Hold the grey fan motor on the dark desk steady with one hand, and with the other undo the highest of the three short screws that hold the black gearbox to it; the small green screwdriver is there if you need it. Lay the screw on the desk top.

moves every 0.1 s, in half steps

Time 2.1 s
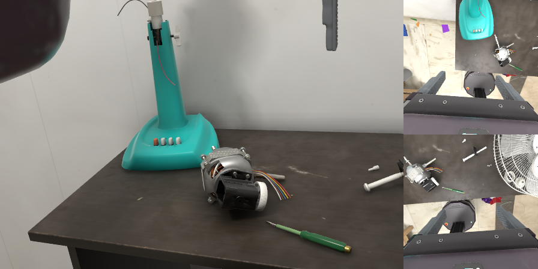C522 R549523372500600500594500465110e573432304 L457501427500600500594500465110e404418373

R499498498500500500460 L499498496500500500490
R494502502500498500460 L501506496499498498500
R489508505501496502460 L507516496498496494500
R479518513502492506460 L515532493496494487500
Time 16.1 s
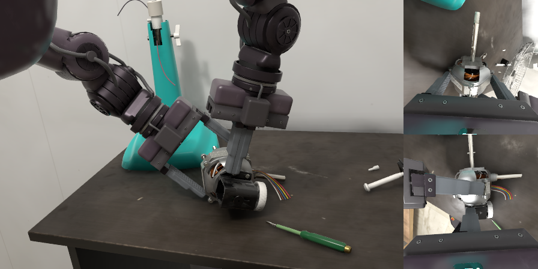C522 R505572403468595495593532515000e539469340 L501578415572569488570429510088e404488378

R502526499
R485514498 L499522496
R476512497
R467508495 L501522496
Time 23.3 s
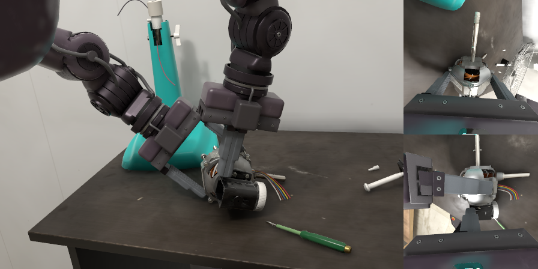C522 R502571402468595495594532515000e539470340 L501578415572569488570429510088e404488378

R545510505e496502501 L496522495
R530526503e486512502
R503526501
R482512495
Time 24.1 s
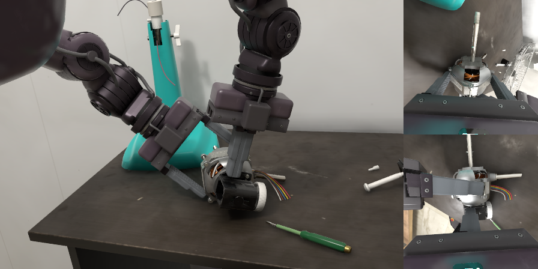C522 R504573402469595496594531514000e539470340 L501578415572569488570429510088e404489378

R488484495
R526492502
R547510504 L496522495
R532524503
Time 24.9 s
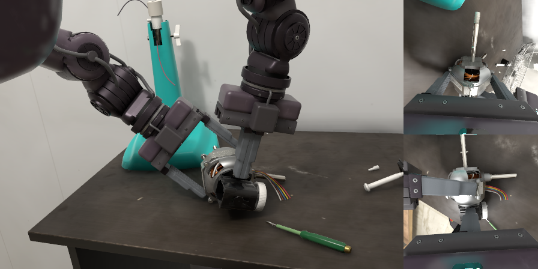C522 R507574403469595496594532514000e539471339 L501578415572569489570429510088e404489378

R458500492
R469490493 L500520494
R488484495
R528494504
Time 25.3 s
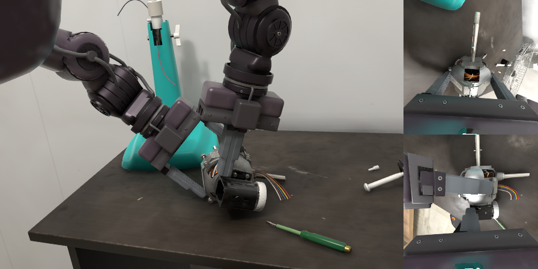C522 R501571402468595495594532515000e539469340 L501578415572569488570429510088e404489378

R547510504 L496520495
R530524501
R502526499
R482512497
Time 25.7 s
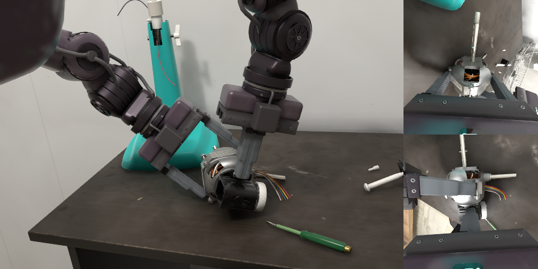C522 R508574403468595495593533515000e539471339 L501578415572569489570429510088e404489378

R471506494
R460504493 L498520494
R458500492e489496504
R469490493
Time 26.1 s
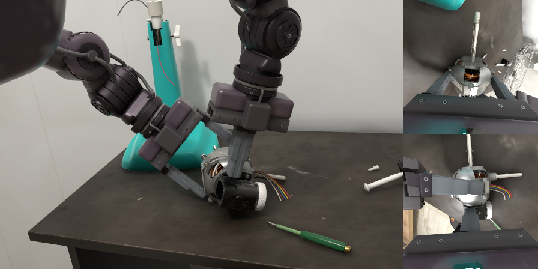C522 R504573402469595496594531514000e539470340 L501578415572569488570429510088e404489378

R488484495 L500520494
R526492504
R547510504 L496520495
R532524501
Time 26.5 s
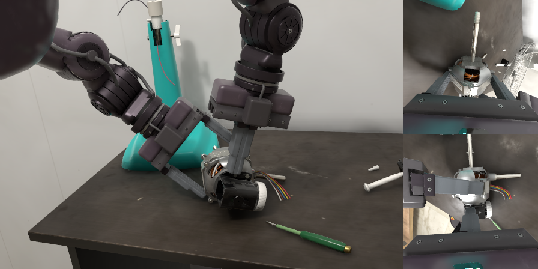C522 R506572403468595495593532515000e540469339 L501578415572569488570429510088e404489378

R504526499
R482514497
R471506494
R460502493 L498520494
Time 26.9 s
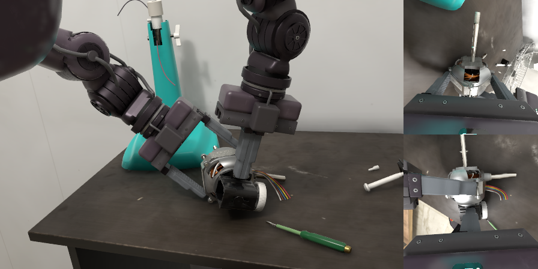C522 R507574402468595496594532514000e539471339 L501578415572569489570429510088e404489378

R458500492
R470490492
R486482496
R504482501
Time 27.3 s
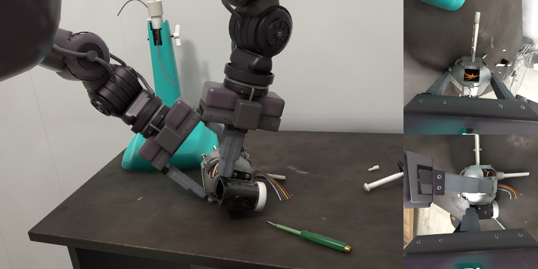C522 R501571402468595495594532515000e540469340 L501578415572569488570429510088e404489378

hold
R501498497 L496520495
hold
R504500499
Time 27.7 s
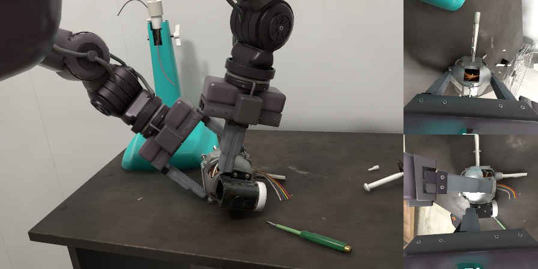C522 R502570402468595495593532515000e540469339 L501578415572569488570429510088e404489378

R526510502
R544520505
R528526502 L498520494
R501526497
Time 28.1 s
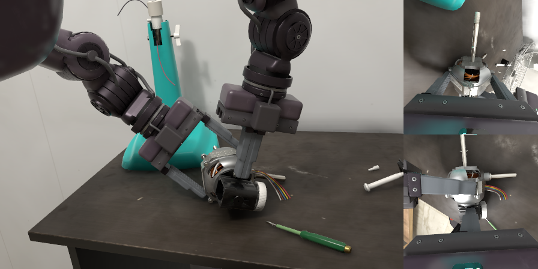C522 R508574402468595495593533515000e539471339 L501578415572569489570429510088e404489378

R484512496
R471506494
R462502491
R457498490e492494502
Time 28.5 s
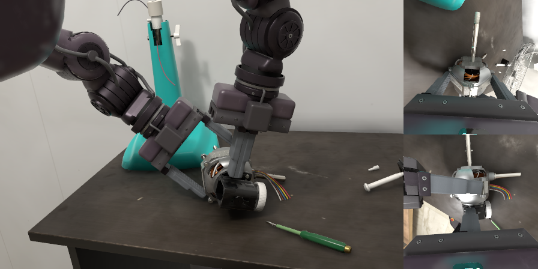C522 R504573402469595496594532514000e539471339 L501578415572569489570429510088e404489378

R472490492
R490484495 L498520494
R528492504
R546512507
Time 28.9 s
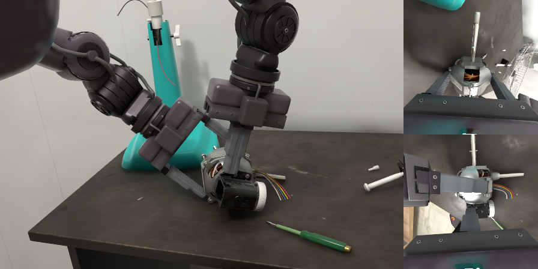C522 R505572402468595495594532515000e540469339 L501578415572569488570429510088e404489378

R531524505 L496520495
R502524499
R484512495
R472506492
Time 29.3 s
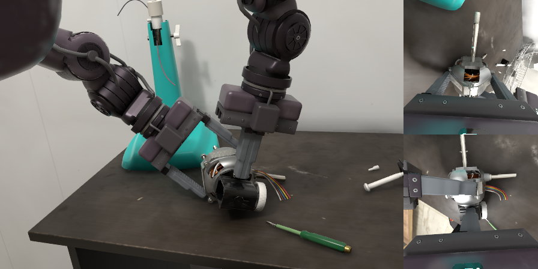C522 R507574403468595496594532514000e539471339 L501578415572569489570429510088e404489378

R461502489 L498520494
R459500488
R472490490
R490484495
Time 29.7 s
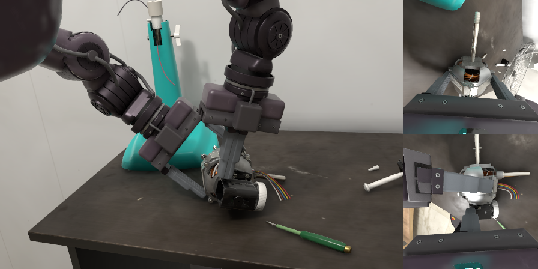C522 R501572401468595495594532515000e540470339 L501578415572569488570429510088e404489378

R527492506
R545512505
R530524503 L496520495
R504524499
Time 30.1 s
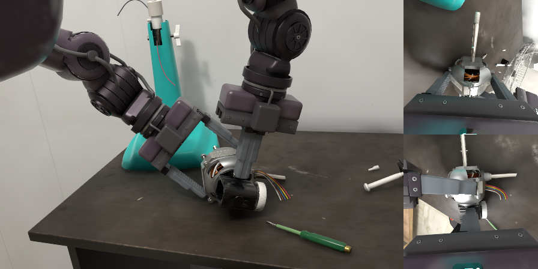C522 R508574402468595495593533515000e539471339 L501578415572569488570429510088e404489378

R482512497
R471504494
R462502491 L498520494
R459500490
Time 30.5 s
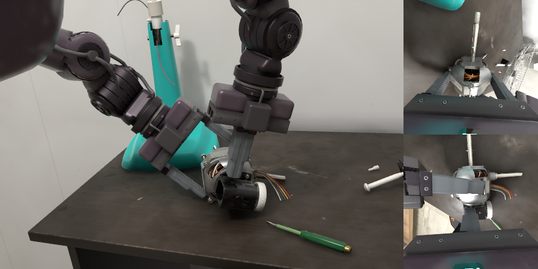C522 R504573402468595496594532515000e539471339 L501578415572569488570429510088e404489378

R477492493
R495480497e504482499
R506478500
L496520495
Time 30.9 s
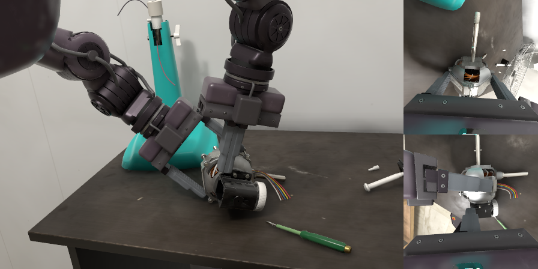C522 R502570401468595495593532515000e540468339 L501578415572569488570429510088e404489378

hold
hold
R525510505
R545522509
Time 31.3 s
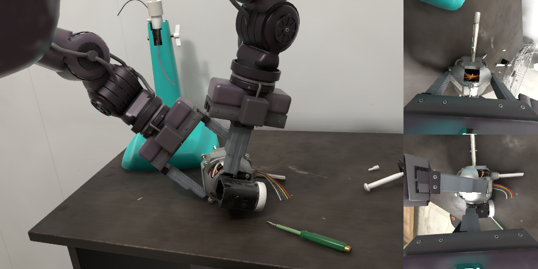C522 R505572402468595495594532515000e540468339 L501578415572569488570429510088e404489378

R531528505
R504524499 L498520494
R484510495
R470506492
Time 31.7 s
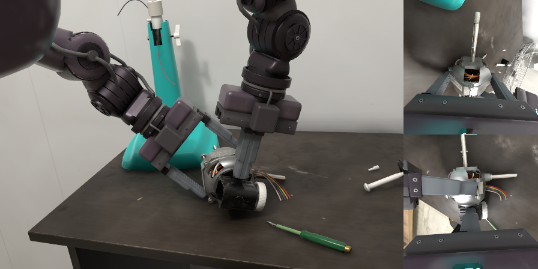C522 R507574403468595496594532515000e539471339 L501578415572569489570429510088e404489378

R464502490
R461500489
R477492493
R497482497
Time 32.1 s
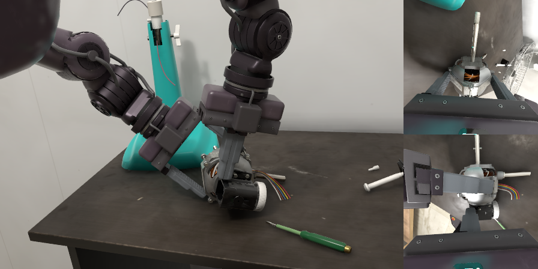C522 R501573401468595495593532515000e539470340 L501578415572569488570429510088e404489378

R506478500
hold
L496520495
hold
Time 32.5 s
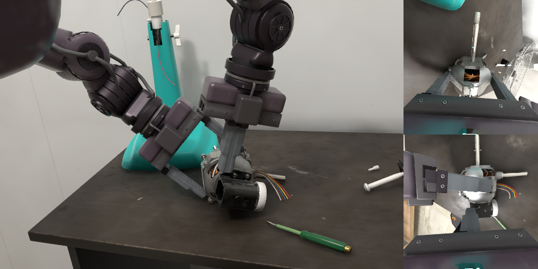C522 R502570401468595495593532515000e540469339 L501578415572569488570429510088e404489378

R506502498
R526512502
R542522506
R526526504
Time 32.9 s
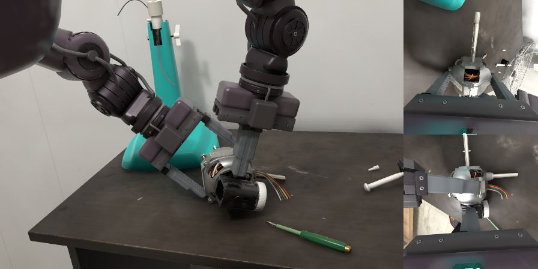C522 R508573402468595495593532515000e540470339 L501578415572569488570429510088e404489378

R502524499 L498520494
R484512496
R471508494
R460504492
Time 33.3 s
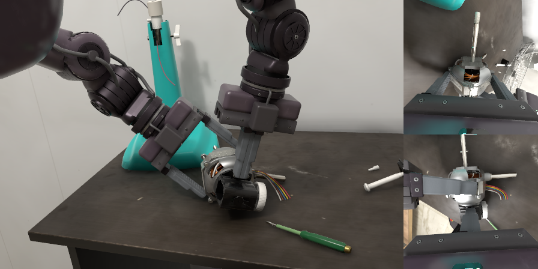C522 R507573402469595496594532514000e539471339 L501578415572569488570429510088e404489378

R455500489
R465490490
R481482491e503486501
R499484498 L498520494
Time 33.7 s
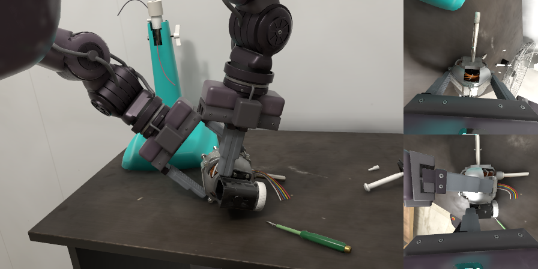C522 R502571402468595495594532515000e540469339 L501578415572569488570429510088e404489378

hold
R501498497 L496520495
hold
R504502501
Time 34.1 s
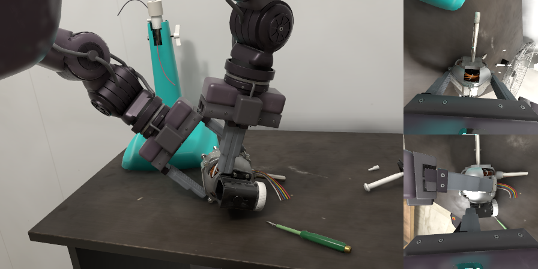C522 R502570401468595495593532515000e540468339 L501578415572569488570429510088e404489378

R526510504
R544520505
R528526504
R502524499
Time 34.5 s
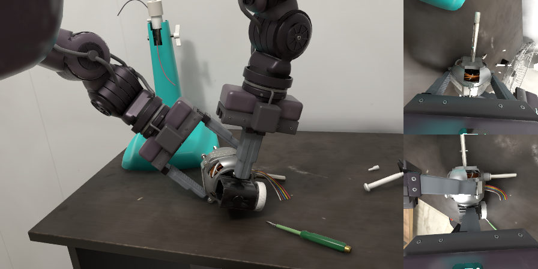C522 R508574403468595495593533515000e539471339 L501578415572569489570429510088e404489378

R484512496
R470506492 L498520494
R459502490
R457500488
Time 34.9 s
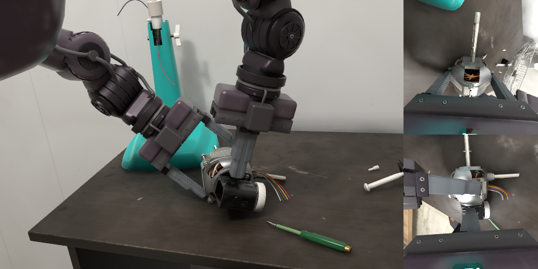C522 R505573402469595496594531514000e539470339 L501578415571569488570429509089e404489378

R467490489
R483482493
R500484500
R504492499
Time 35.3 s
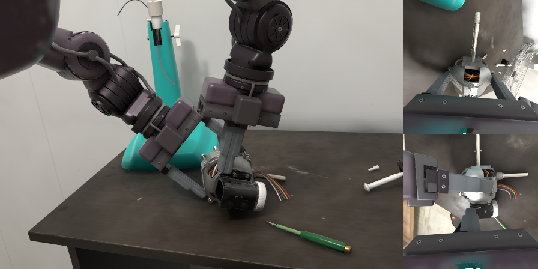C522 R501570402468595495593532515000e540469339 L501578415572569488570429510088e404489378

L496520495
hold
hold
hold
R524510503
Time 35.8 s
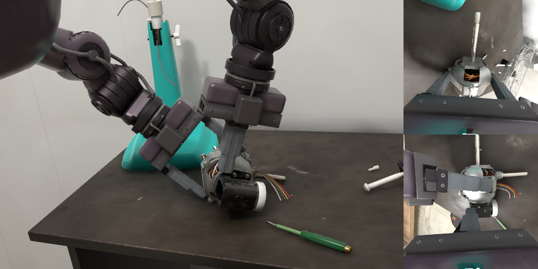C522 R502570401468595495593532515000e540469339 L501578415572569488570429510088e404489378

R544522507
R531526505
R502524499
R482512495
